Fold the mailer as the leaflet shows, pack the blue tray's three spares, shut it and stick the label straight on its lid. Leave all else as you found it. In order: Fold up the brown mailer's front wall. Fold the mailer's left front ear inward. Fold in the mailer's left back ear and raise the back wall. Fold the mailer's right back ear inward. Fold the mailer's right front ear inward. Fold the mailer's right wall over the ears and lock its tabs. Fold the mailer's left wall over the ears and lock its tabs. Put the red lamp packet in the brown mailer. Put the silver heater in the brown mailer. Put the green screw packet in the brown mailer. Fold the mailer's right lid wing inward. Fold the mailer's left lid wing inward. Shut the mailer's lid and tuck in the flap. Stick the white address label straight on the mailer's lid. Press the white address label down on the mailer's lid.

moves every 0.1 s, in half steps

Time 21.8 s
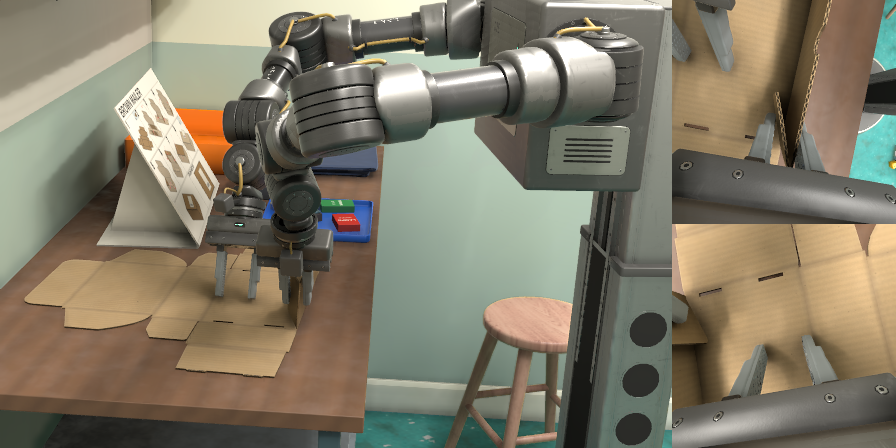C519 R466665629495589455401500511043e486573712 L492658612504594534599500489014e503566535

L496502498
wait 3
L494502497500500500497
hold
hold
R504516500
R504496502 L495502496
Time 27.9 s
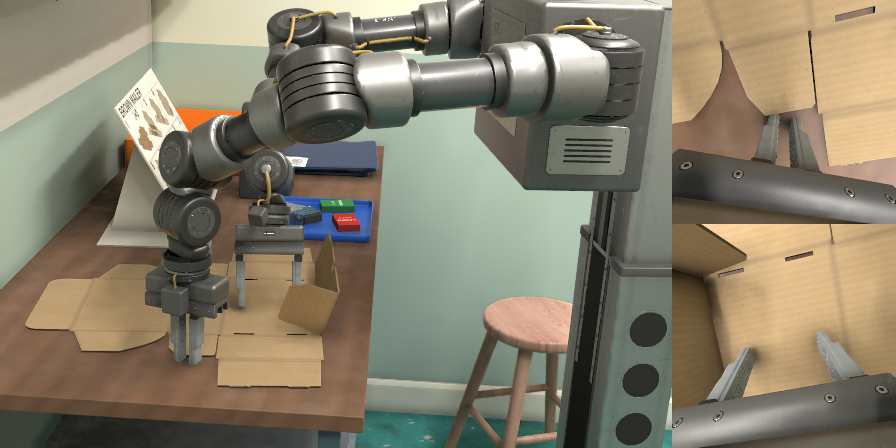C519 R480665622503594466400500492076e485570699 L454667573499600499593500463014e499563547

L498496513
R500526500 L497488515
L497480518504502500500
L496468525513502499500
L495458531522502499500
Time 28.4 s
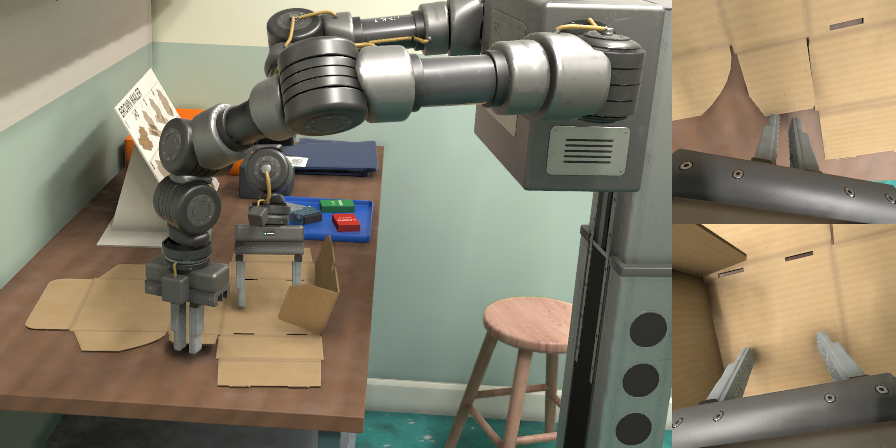C519 R480665622502594466400500493076e485570699 L454661575499600502593501464013e499561547

L495456542532502500500
L496462553538500501500
L496472574534490499500
L496486590525480495500
L498506600513470490500
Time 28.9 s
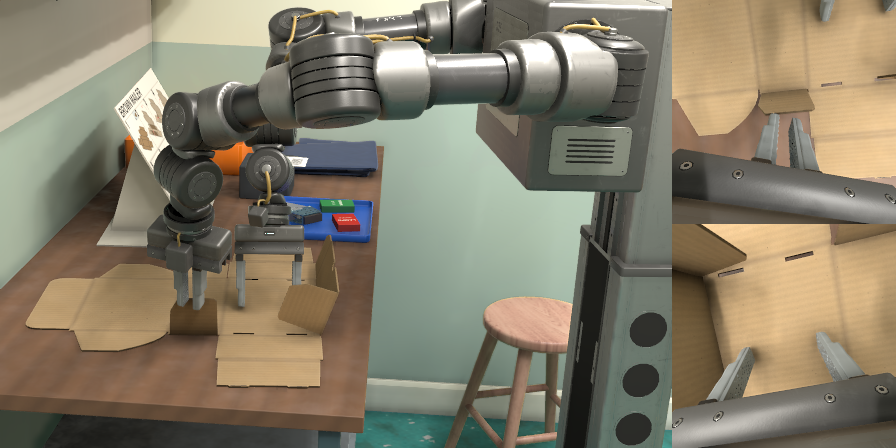C519 R480665622502594466400500493076e485571699 L453650589497596526596510475014e502558538

L498534596502466487500e478528561
L498558577492464486500
R499528498 L500570556486462487500
L500568532484468488500
L497546532490480494500
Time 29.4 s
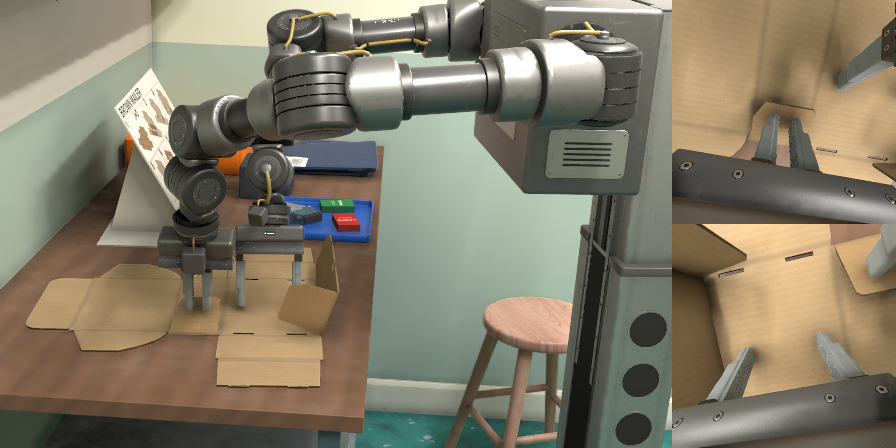C519 R480665622502594466400500493076e485571700 L454660606499598520600501501014e497566555

L497536518494490497500
L496528509
L497518502
hold
hold
L496510500
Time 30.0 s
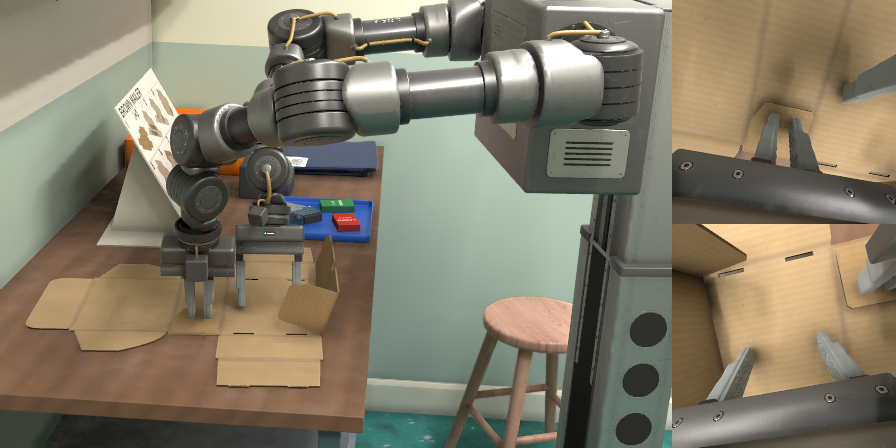C519 R480665622502594466400500493076e485571699 L454664608499599517600500506014e496569560

hold
hold
hold
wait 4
L496498493503500501540
L495484484504500500540
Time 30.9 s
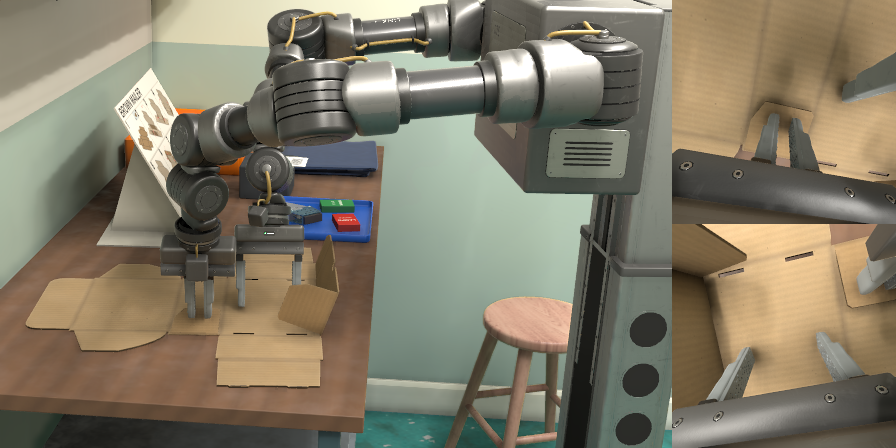C519 R480665622502594466400500493076e485571699 L454663608499598517600500506014e496569560

L495464468504500500540
L497452455502500496540
L497460455495502487540
L497478463488502475540
L498492473481504467540
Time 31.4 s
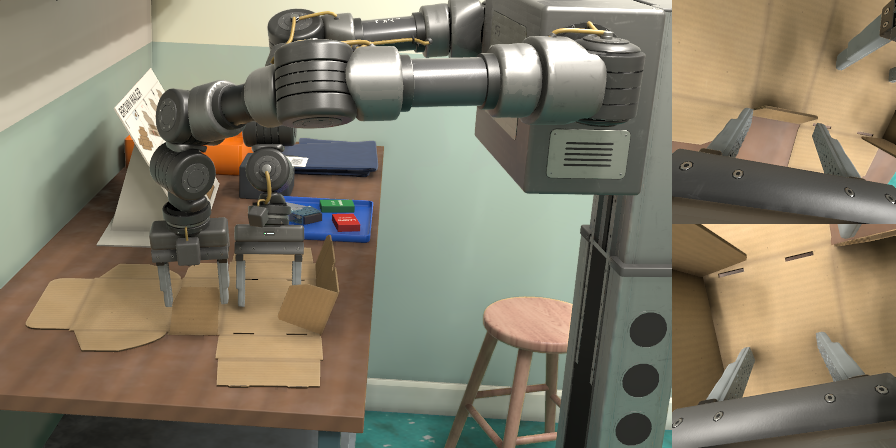C519 R480665622502594466400500493076e485571699 L454654598510599513599489505080e496562557

L499498478479504468531
L500500484482502473500
L496500486486502480500e503524616
L495500491491502489500e505516576
L496500498e503502529
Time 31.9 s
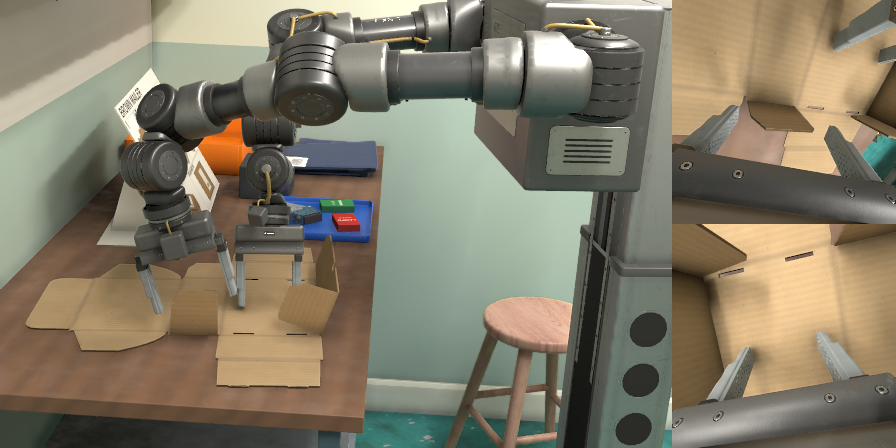C519 R480665622502594466400500493076e485571699 L455653595527596501596473505104e495565584

L508498498499500498500e497480479
L521488500
L534470499
L547458501e499436410
L559460503500500504500e508436403
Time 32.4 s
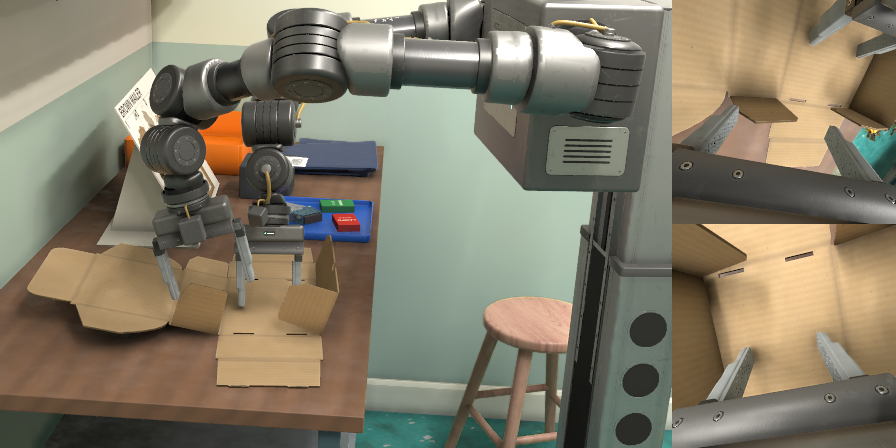C519 R480665622502594466400500493076e485571699 L462646595526597501597474505104e495556571

L571474503500500507500e514456400
L575488503500500512500
L572502500501500513500
L558514501500500516500
L544522500500500516500
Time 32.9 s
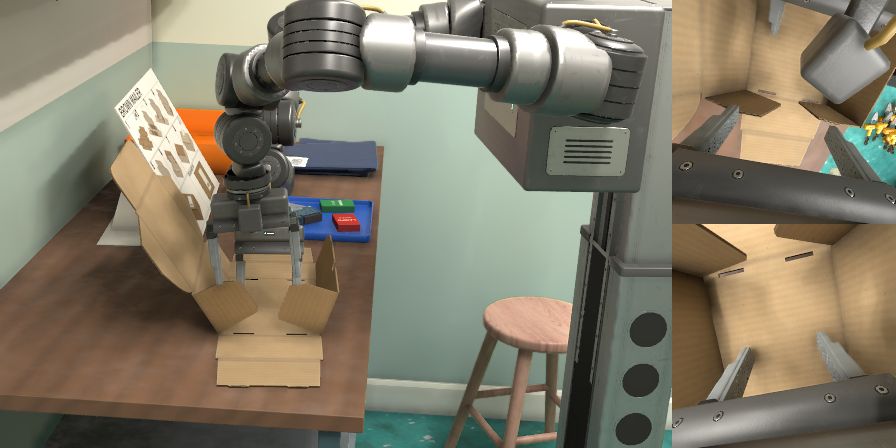C519 R480665622502594466400500493076e485571699 L479643596509600500599491506104e499549549

L531528501499500514500
L518530499499500510483
L509530499500500504500
L502530499502502499467
L499530498500502496500
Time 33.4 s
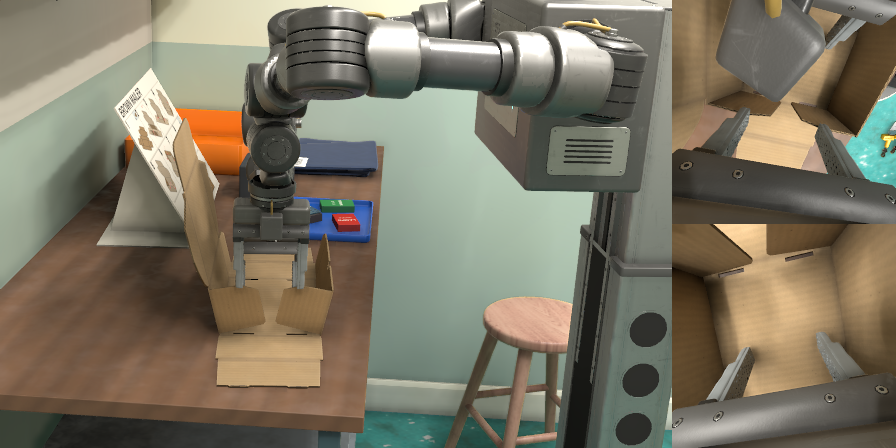C519 R480665622502594466400500493076e485571699 L482647597499600500600500506072e500551545

L498532497499500498475
L498532497
L498528497
hold
L498526497
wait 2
R499512503500498500460 L498530497
